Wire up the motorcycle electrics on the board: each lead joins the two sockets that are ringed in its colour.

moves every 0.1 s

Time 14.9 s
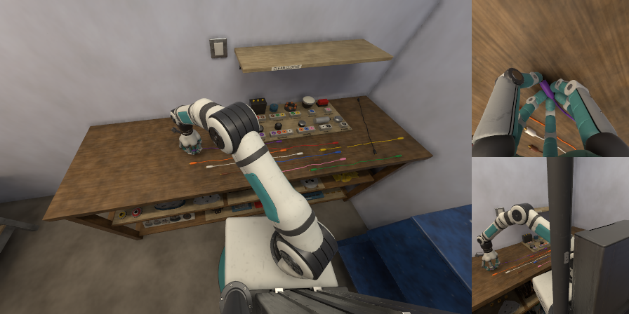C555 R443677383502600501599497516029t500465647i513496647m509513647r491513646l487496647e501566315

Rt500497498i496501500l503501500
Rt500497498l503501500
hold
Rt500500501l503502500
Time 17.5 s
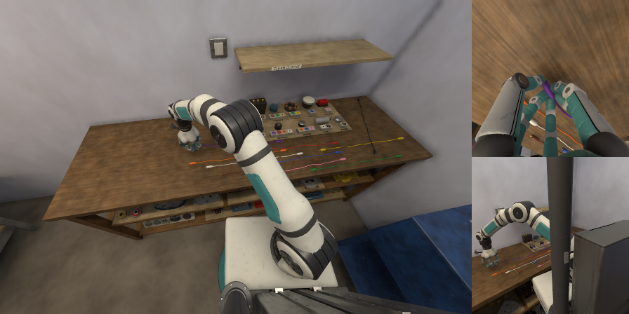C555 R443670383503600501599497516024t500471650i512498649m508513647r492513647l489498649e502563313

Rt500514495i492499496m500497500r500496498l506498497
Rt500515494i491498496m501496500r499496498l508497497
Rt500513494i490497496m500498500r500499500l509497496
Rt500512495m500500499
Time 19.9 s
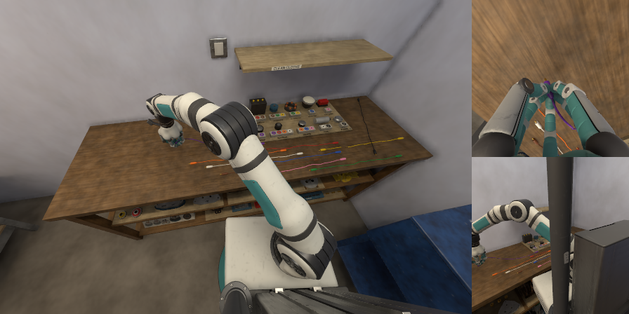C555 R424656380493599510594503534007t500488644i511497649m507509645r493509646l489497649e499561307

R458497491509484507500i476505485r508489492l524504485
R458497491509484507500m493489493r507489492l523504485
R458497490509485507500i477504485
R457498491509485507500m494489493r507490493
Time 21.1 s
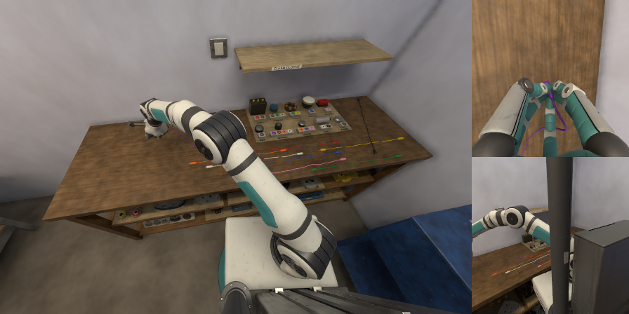C555 R396654392463588530564501577007t500488644i511496649m507509646r493509646l489496649e493568308

R552497516504489495500
R552497515504488495500
R552497514504487495500
R552497514505487495500
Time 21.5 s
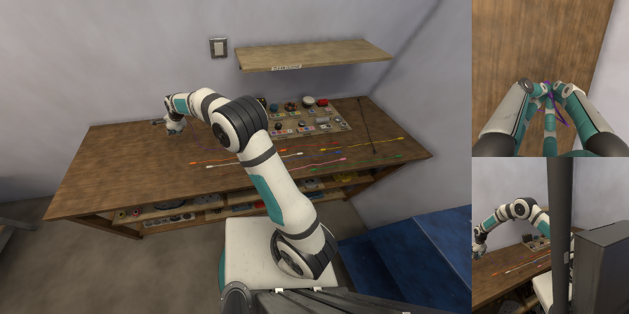C555 R421653400464589529547490588007t500488644i511496649m507509646r493509646l489496649e504559310

R552497515507486495500
R552496515507486495500t500510494i476504485m495491494r506491494l524503485
R553497514508486495500
R553497512509485495500
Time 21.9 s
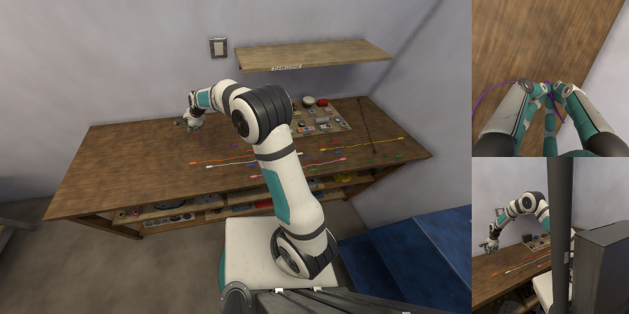C555 R443652407463587531526477594007t500488644i511496649m507509646r493509646l489496649e515553310

R553497510509485495500
R553497508509486494500
R554499504509486494500
R554499500509486493500
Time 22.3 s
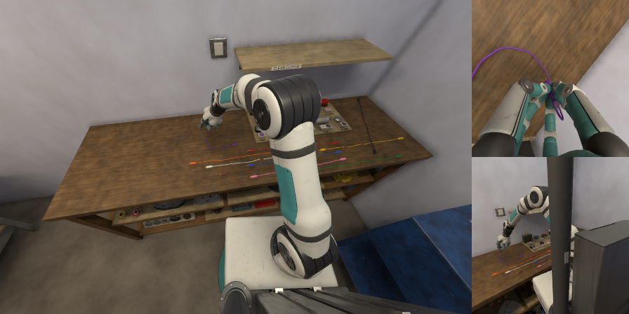C555 R466652410463586535504464593007t500488644i511496649m507509646r493509646l489496649e525547308

R554498498509487492500
R554498497509488492500
R554499496509489492500t501511494i476504484m496492495r505491494
R554500496509490492500
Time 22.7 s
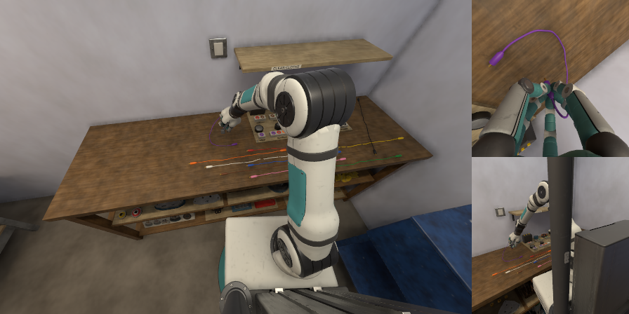C555 R486652410465585540486453587007t500488644i511496649m507509646r493509646l489496649e534542304

R554499496508491492500
R554499496507493492500
R554500497507494491500
R553502497506496491500
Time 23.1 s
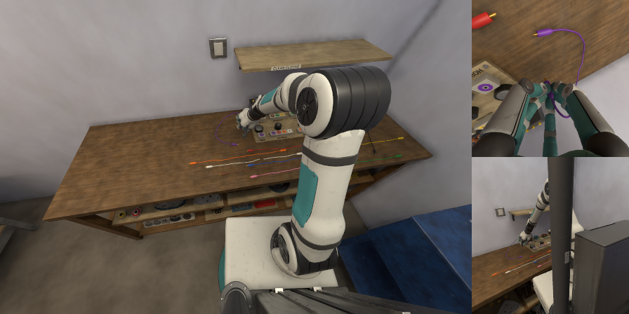C555 R512652409471584547468446578007t500488644i511496649m507509646r493509646l489496649e541538300

R552505498505497492500
R550508499503499493500
R543511501502500495500t501510494i475503484r505492495l524502485
R535513502
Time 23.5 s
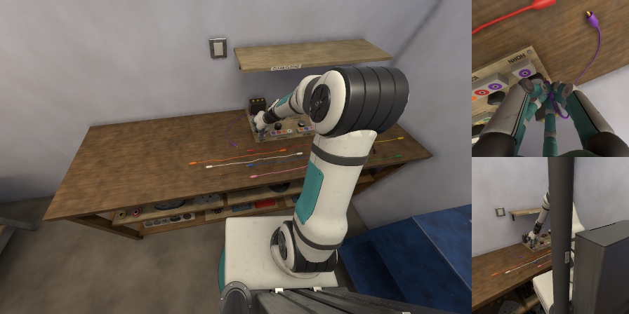C555 R530655410477584550463445575007t500488644i511496649m507509646r493509646l489496649e547538300

R527512502500501498500
R521509501
R512504500500500500500
Rt501511493m497493496
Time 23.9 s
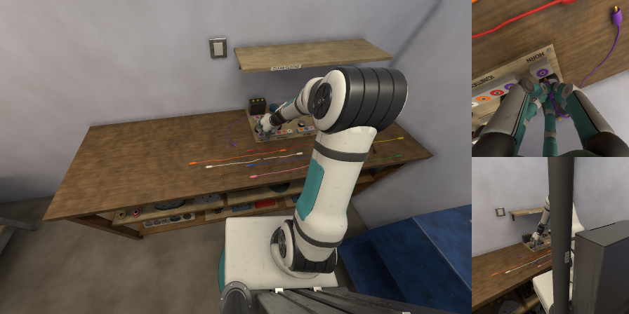C555 R539660410478584550462446575007t500488644i511496649m507509646r493509646l489496649e549540302

hold
hold
hold
hold
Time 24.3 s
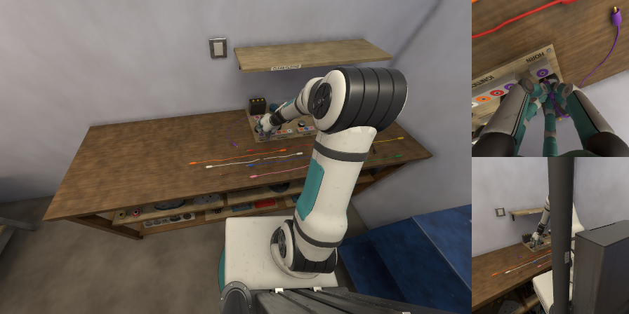C555 R539660410478584550462446575008t500488644i511496649m507509646r493509646l489496649e549540303

R500500500
hold
hold
hold
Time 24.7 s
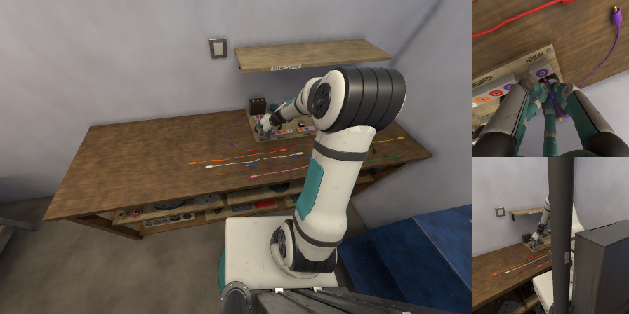C555 R539660411478584550462446575008t500488644i511496649m507509646r493509646l489496649e549540303

R501502498502500501500t501516489i468505476m492487491r508487490l531503478
R502505498503500503500t501517488i466506474m491485490r509485489l532504476
R503506498t501517488i467505475l533504476
R502504499501500501500t501517488
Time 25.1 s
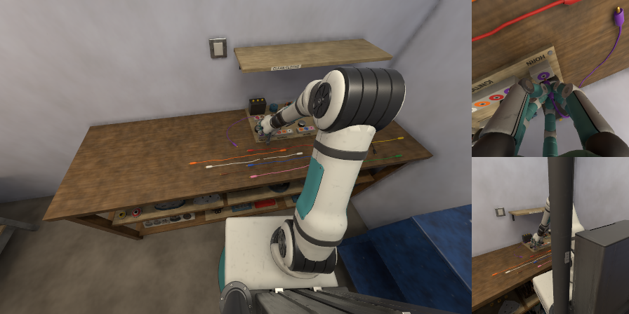C555 R539662410476582552464443574007t500489643i511496648m507509646r493509646l489496648e550540304

R501504499t501516489
R500504499
R500503499
R500503499
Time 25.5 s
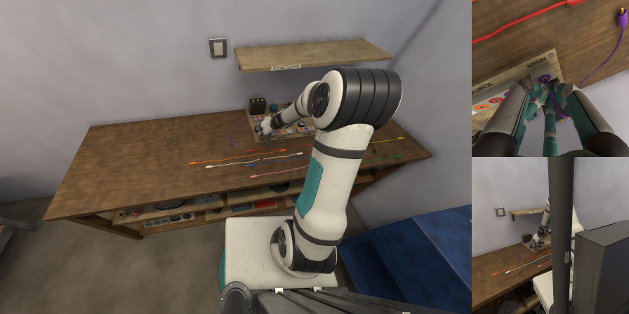C555 R539664411476582552464443574006t500489643i511496648m507509646r493509646l490496648e550541305

R501503498
R501504499t501515491m492486490
Rt501516490r509486490
R500502499t501515490
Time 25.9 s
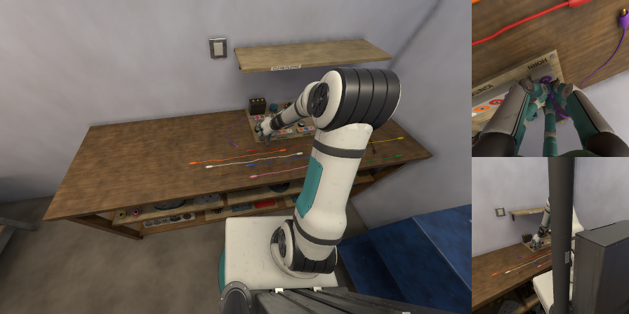C555 R539664411476582552464443574007t500489644i511497648m507509646r493509646l490496648e550541306

hold
hold
R500503500t501523482i458509461m486478481r515478481l541507464
R500505500t501525480i456510456m484475478r517475477l543508459
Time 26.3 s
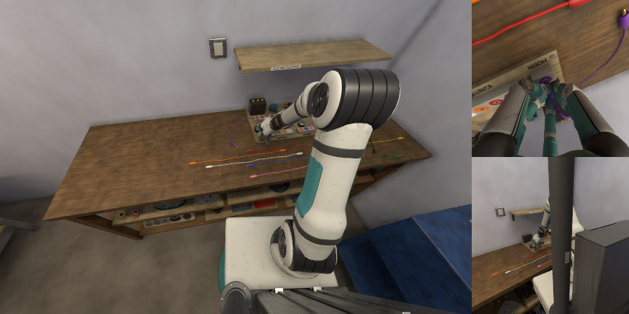C555 R539665411476582552464443574006t500489643i510497648m507509646r493509646l490497648e550541306

R500507500t501525479i456510455m484475477r517475476l544508458
R499507501t501524480i457509458
R499507501t501523482
R499508502t501523483
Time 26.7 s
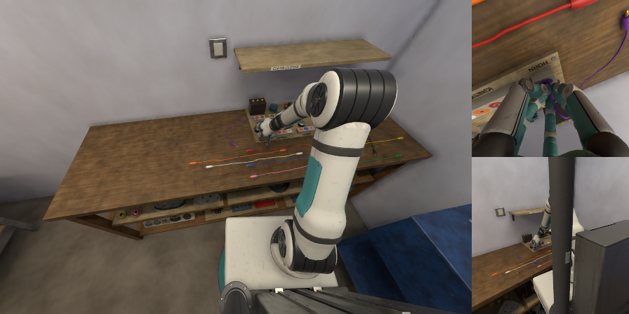C555 R539666411476582552464442573006t500490642i510497648m507509646r493509646l490497648e550542307

R499509502
R499511503t500520485i460512462m479471468r521471468l540513461
hold
hold
hold
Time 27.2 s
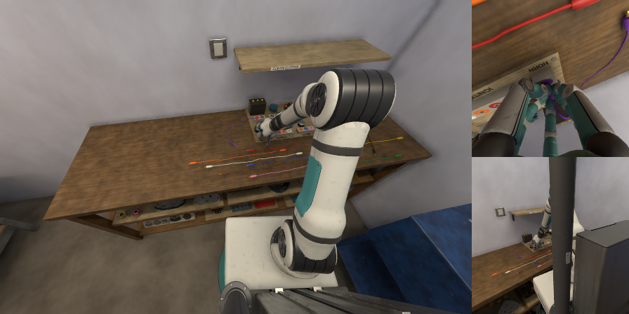C555 R539666411476582553464442573006t500490642i510499648m506510645r493510645l490498648e550542308

R499507502
R499504501t500520486l541511462
R500501500
R500499499
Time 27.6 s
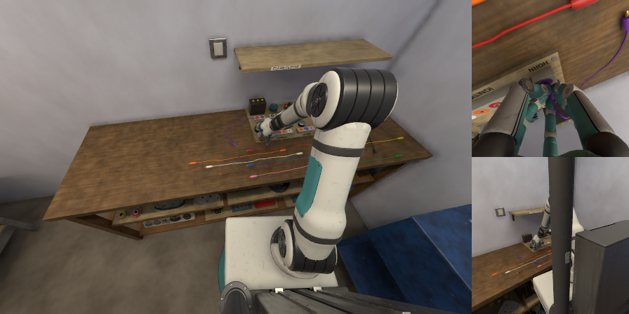C555 R539666411476582552464443574006t500490642i510498648m506509645r493509645l490498648e550542307

hold
hold
R500501499t500516490i467510474m483477479r517477479l533510474
R500502500t500506497i488504493m494491494r506491494l513504493
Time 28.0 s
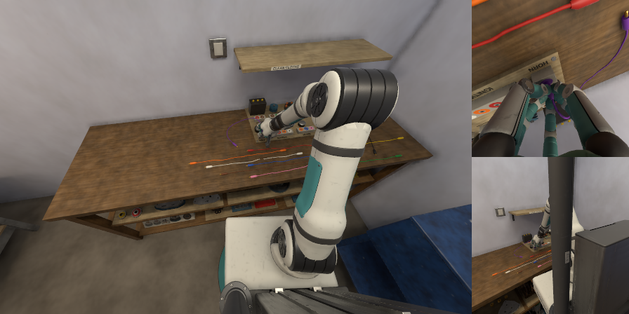C555 R539666410476582552464443574006t500490643i510498648m507509645r493509645l490498648e550542306

Rt500499500i501500500m500499500r500499500l500499500
Rm501500500r500500499
Rt500499499m500500499r500500499l500500499
R500500499t500499500i500500499m500500499r500500499l500500499
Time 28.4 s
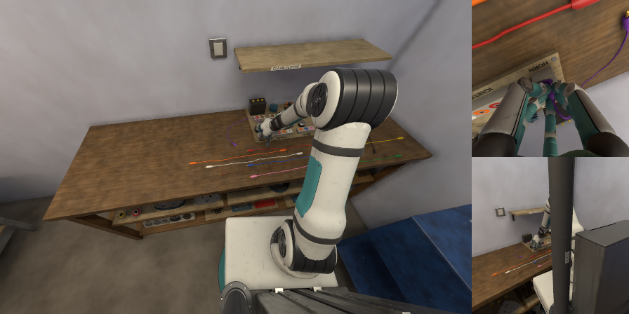C555 R539666411476582552464443574010t500488643i513498649m508511646r492511646l488497649e550542307

R502496494t500497500i502499499m501501499r499501499l498499499
R505491490t500496500i503499499m501502499r498502499l497499499
R507485486t500497500m501502499
R507480484t500500501i501499500
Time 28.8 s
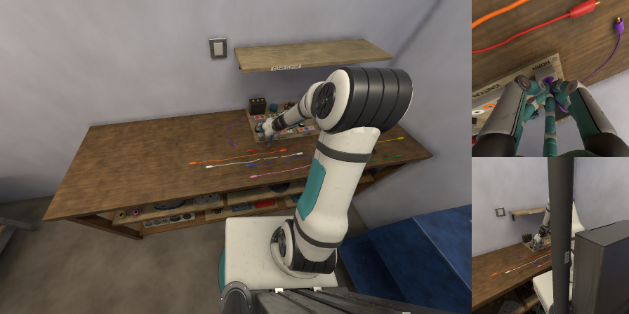C555 R541662406476582552464443574016t500484643i515497647m509513645r490513645l485496647e551539302

R508473484t500499502i502499500m501502500r499502500l498499500
R506467484500500501500t500498502i504498499m502502501r499502501l497498499
R497465480498498502500t500497502i504498499l496498499
R484469477495496502500r499501501l497498499
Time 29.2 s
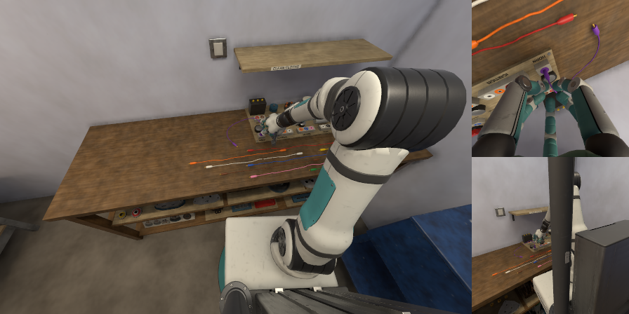C555 R541648398474582550464443574020t500482645i518495646m511515646r489515646l482495646e550534289

R468482482491492501500t500498502i501499500
R456495488487489500500
R452503493485489497500
R452503494485490495500
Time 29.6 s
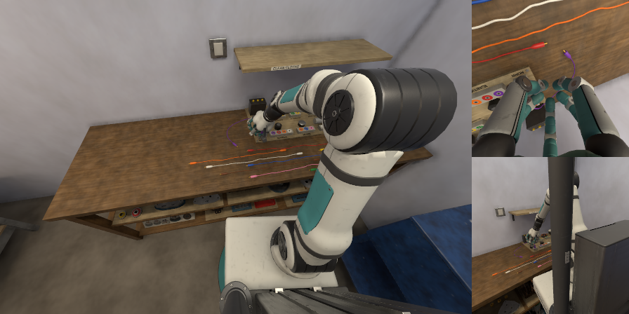C555 R522647393470591530451459577022t500481647i519494646m511515646r489515646l481494646e547533288

R453503494486490492500
R454505495487491489500
R456511500489493487500
R460518505490494486500
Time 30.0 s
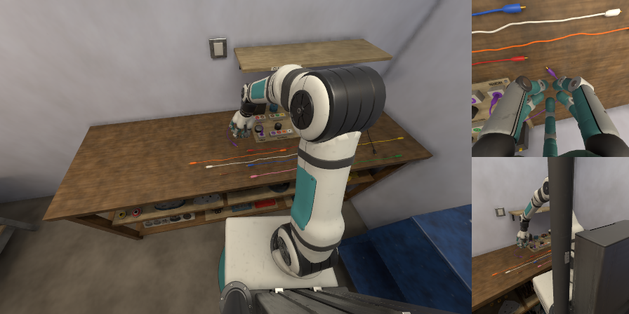C555 R503651391485598509437483576022t500481647i519494646m511515646r489515646l481494646e538538298

R472524512492497487500
R484527516495500490500
R494524516498501494500
R498518513
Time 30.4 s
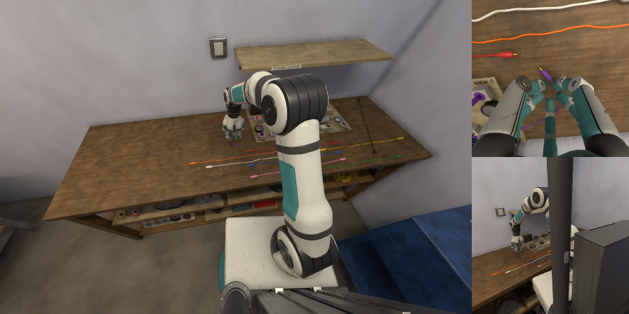C555 R497662398498600502435497576022t500481647i519494646m511515646r489515646l481494646e529548311

R500509506500500500500
hold
hold
hold
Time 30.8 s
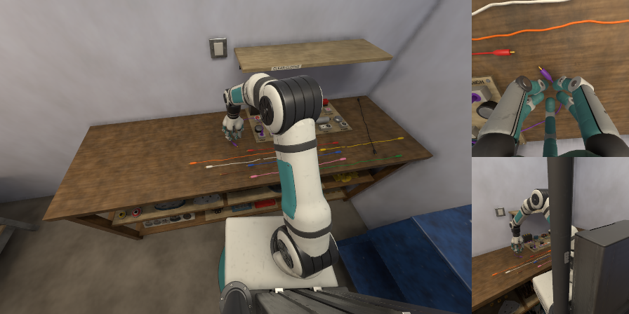C555 R497663399498600502435497576022t500481647i519494646m511515646r489515646l481494646e528550314

hold
Rt500488499i503499500m502503500r498503500l498499500
hold
Rt500486499
Rt500491501m501501501
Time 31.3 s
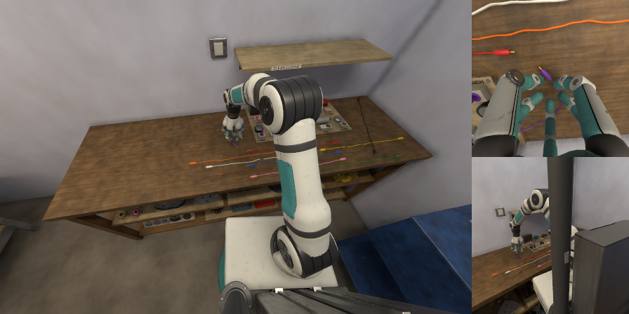C555 R497663399498600502435497576035t500468646i521494646m513518646r487518646l479493646e528550314

Rt500494501
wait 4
Ri496501500l504501500
hold
hold
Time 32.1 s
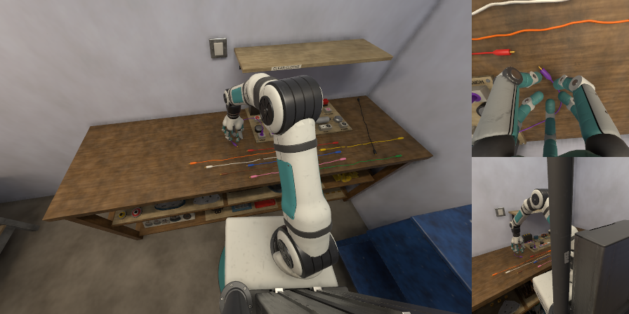C555 R497663399498600502435497576038t500463647i520494647m513518647r487518646l480493646e528550314

hold
hold
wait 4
R501505499500499500500
R502512499500498500500
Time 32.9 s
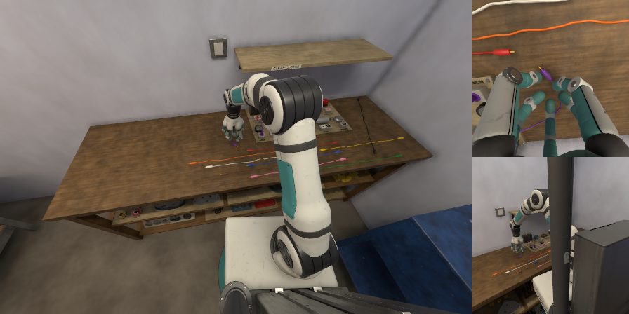C555 R497663399498600502435497576038t500463647i518495646m513518647r487518646l483494646e528550314

R503516499500497500500
R504517499500497500500
R503515499500498500500
R502513499
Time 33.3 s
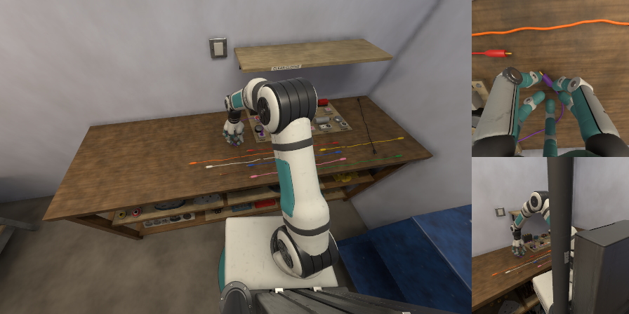C555 R498671399498600502432498573038t500463647i518495646m513518647r487518646l483494646e528553317

R501511499
R501508499
R501505499
R501504499
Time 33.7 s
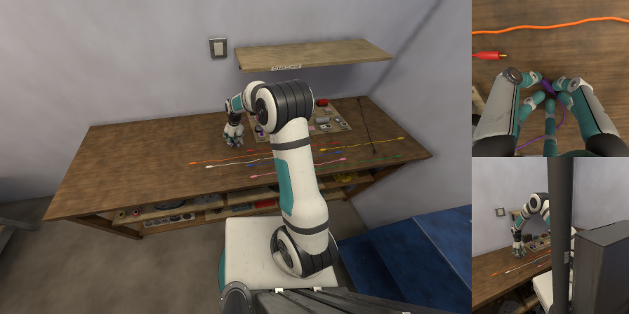C555 R498675399498600502432498573038t500463647i518495646m513518647r487518646l483494646e527554318

R501504499
R501503499
R501502499t500500499
Rt500501499
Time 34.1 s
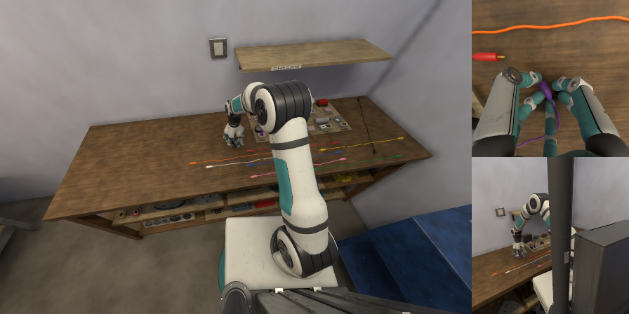C555 R498677398498600502432498573038t500463647i518495646m513518647r487518646l483494646e527555319

hold
Rt500501499
hold
Rt500501500i496501500m498497500r502497500l503502500
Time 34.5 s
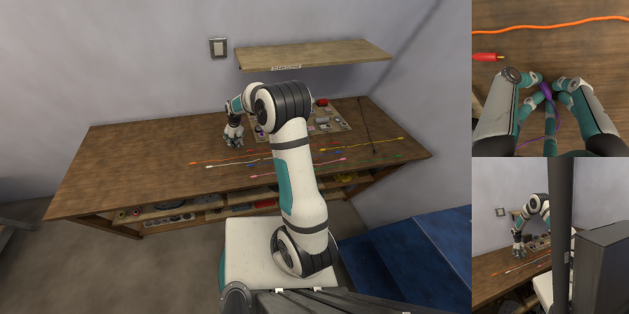C555 R498677399498600502432498573038t500464645i518495646m513518647r487518646l483494646e527555319

Rt500500501
Rt500500502m498497500r502497500l503501500
Rt500499503i496501500m498497500r502497500l504501500
Ri496501500m498497500r502497500
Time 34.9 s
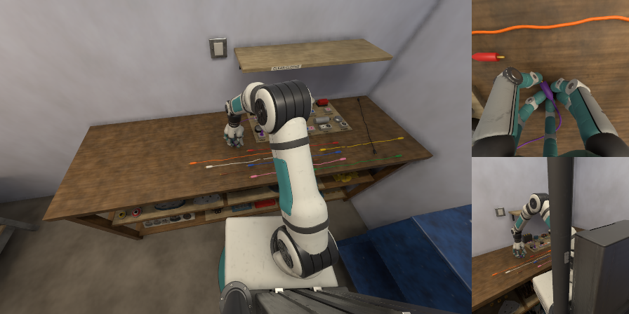C555 R498677399498600502432498573033t500465646i514495647m511515647r489515646l485495647e527555319

Rm498497500r502497500l504501500
Rt500498500i496501500m498497500r502497500
Rt500497498
Rt500495498l504501499
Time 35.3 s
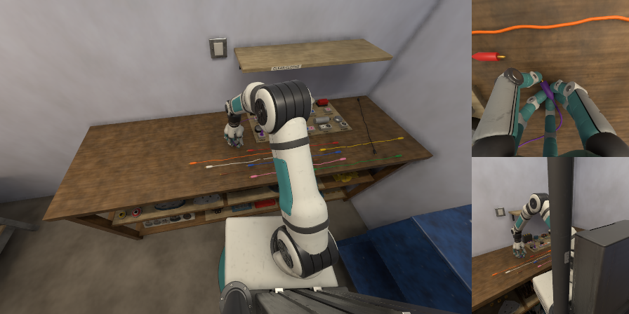C555 R498677399498600502432498573029t500463648i512496648m509512647r491512647l487496648e527555319

Rt500495498r501499500
Rt500499499i496501500r502498500l504501500
Rt500502500r503497499
hold
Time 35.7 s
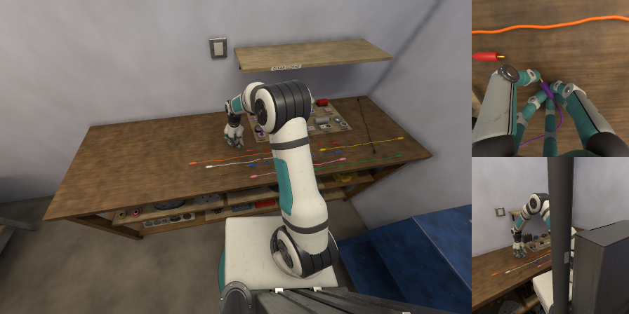C555 R498677399498600502432498573031t500459646i511496649m509512647r491513648l487496649e527555319

R501500499
R501498499t500502501i497501499r501498499l508502496
R501495499
R500491499r500499499
